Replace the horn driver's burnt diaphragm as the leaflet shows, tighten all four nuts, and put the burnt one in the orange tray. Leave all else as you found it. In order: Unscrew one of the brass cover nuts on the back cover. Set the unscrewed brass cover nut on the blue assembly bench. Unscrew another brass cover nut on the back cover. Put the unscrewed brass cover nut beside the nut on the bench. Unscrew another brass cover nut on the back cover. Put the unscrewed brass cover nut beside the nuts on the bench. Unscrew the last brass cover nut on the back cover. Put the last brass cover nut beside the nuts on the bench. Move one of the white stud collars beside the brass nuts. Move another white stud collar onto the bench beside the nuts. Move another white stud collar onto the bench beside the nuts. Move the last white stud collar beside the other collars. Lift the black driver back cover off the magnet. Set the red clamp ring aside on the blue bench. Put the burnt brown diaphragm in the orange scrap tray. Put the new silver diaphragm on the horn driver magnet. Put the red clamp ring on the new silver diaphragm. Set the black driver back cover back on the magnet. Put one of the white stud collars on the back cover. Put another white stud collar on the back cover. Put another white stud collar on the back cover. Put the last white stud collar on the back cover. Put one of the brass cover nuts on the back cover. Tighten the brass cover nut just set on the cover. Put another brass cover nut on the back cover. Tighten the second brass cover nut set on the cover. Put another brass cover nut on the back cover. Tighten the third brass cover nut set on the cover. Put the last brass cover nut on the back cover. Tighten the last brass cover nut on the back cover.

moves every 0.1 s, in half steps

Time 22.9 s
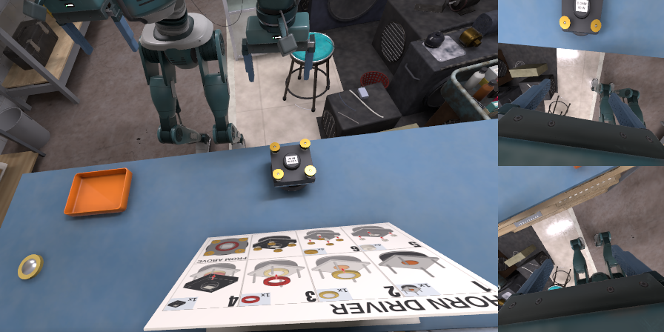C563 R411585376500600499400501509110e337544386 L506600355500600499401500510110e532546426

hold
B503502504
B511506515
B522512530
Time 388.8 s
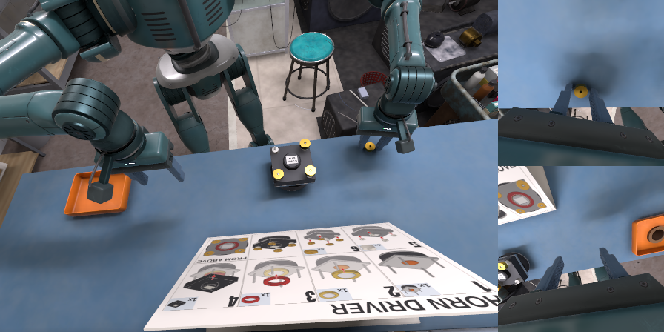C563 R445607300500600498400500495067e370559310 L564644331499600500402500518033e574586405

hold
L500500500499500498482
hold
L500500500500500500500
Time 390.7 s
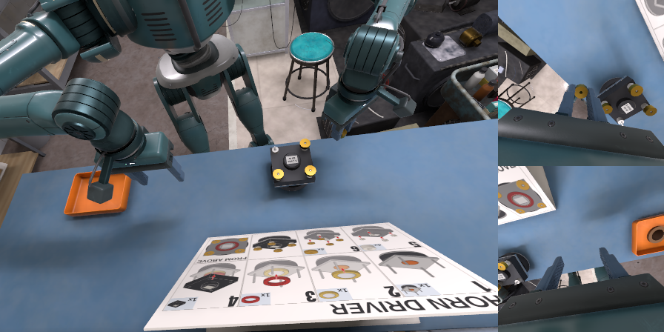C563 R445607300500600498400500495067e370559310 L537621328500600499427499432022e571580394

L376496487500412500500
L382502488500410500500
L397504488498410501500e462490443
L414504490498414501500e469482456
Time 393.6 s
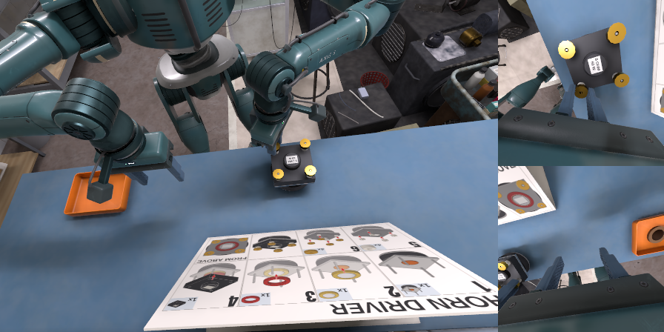C563 R444607300500600498400500495067e370559310 L502626325500600499446499416022e557581375

L500504500500616500500
L500504500500616500500
L500504500500614500500e501492502
L502504499500614500500
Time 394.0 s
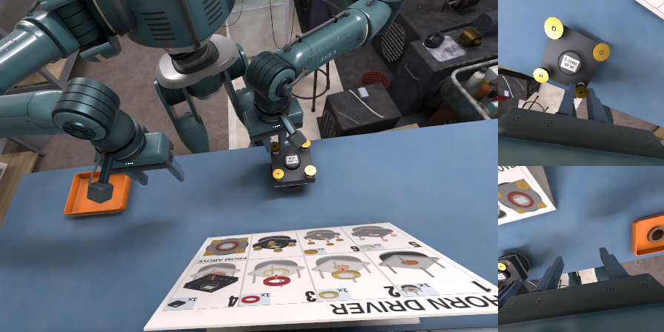C563 R445607300500600498400500495067e370559310 L502626325500600499401499486022e558580375

L502504499500614500500
L502504499500612500500
L500504500500612500500
L500504500500614500500e504490502
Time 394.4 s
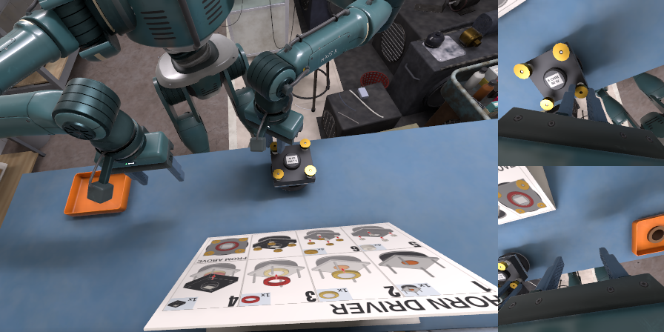C563 R444607300500600498400500495067e370558310 L503626325499600499424500565022e558579375

L500504500500614500500
L500504500500614500500
L500504500500614500500
L500504500500614500500
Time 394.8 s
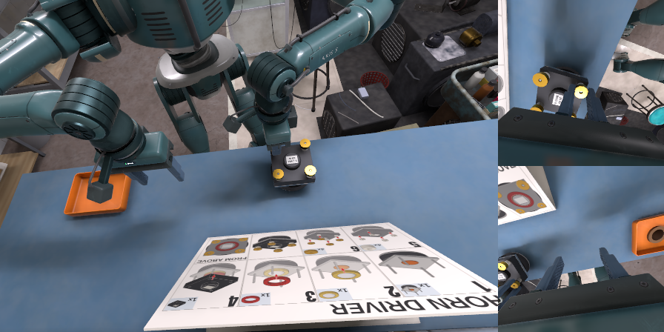C563 R444607300500600498400500495067e370559310 L503626324499600499498501600022e558577375

L500504500500614500500
L500504500500614500500e500494500
L500504500500614500500
L500504500500614500500
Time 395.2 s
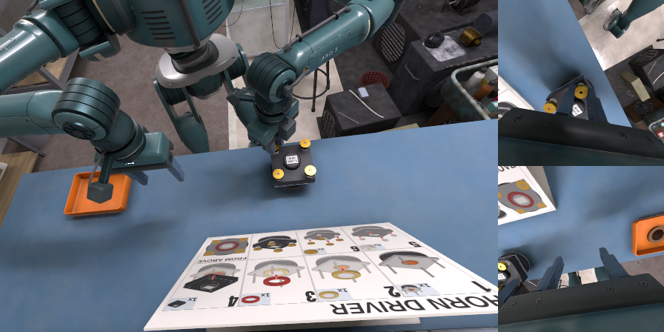C563 R444607300500600498400500495067e370558310 L503626324499600500573501568022e558576375

L500504500498614501500
L500504500498616501500e500494500
L500504500500614500500
L500504500500614500500
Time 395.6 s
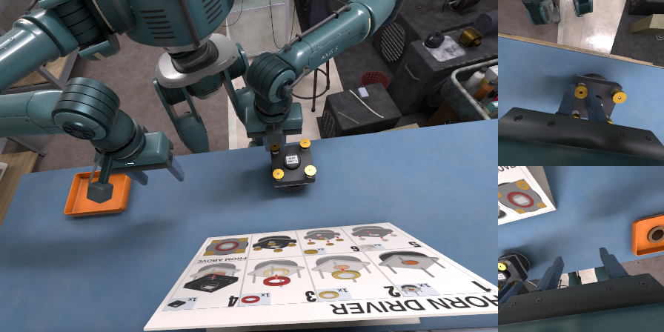C563 R444607300500600498400500495067e370558310 L502626324499600500599501490022e558575375

L501504502500606500500
L501504502500566500500
L501504502500524500500
hold
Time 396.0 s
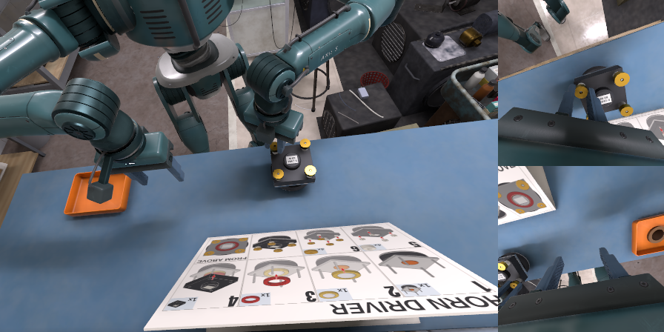C563 R444607300500600498400500495067e370558310 L502626324499600499588500452022e558575375

hold
L500500500
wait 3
L500500500500500500510
L500500500500500500509
hold
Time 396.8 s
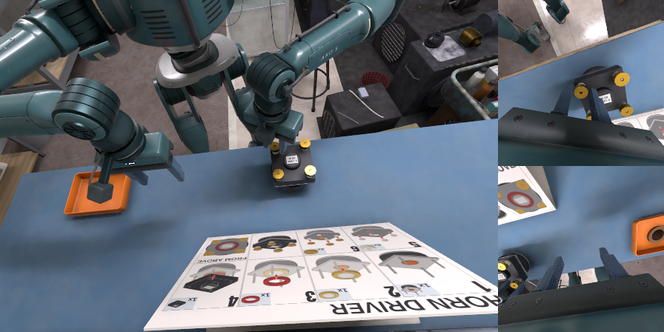C563 R445607300500600498400500495067e370558310 L502626324499600499588500452031e558575375

hold
L500500500500482500500
L501502502500436500500
L501504502500398500500
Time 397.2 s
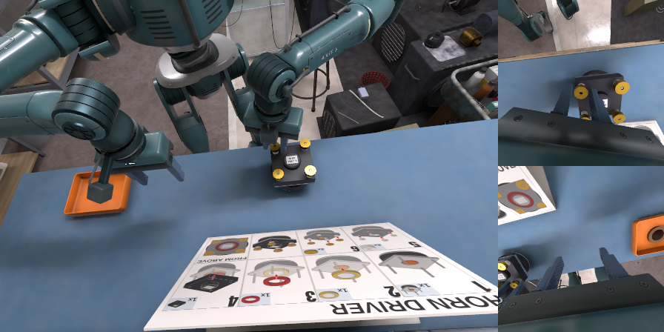C563 R445607300500600498400500495067e370558310 L503626325499600500598501481031e558576375

L500502500500384500500
L500500500500382500500e500500500
L500500500500382500500
L500500500500380500500
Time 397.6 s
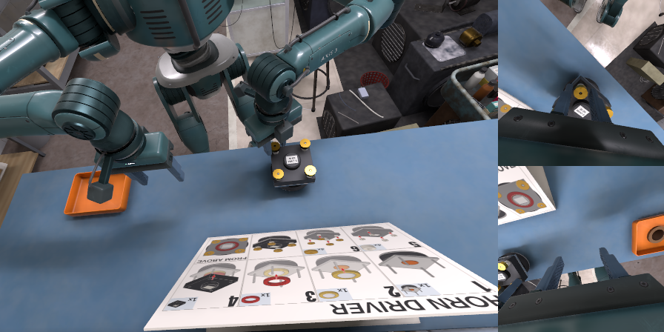C563 R444607300500600498400500495067e370558310 L503626325499600499577501564031e558577375

L500500500500380500500
L500500500500384500500
L500500500500382500500e500500500
L499498498501380502500
